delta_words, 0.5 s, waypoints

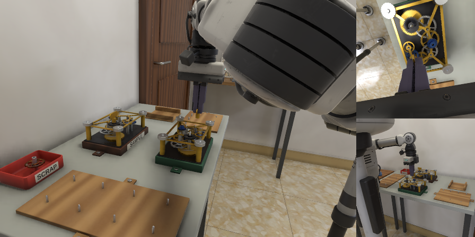R 62 164 566, 0 100 1, -96 -1 29, 2. Base. Camera 294, 2 33 94, 100 -6 0

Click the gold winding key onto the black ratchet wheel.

R left 22 down 8 near 52 tipaway 0 close 2 B500500500
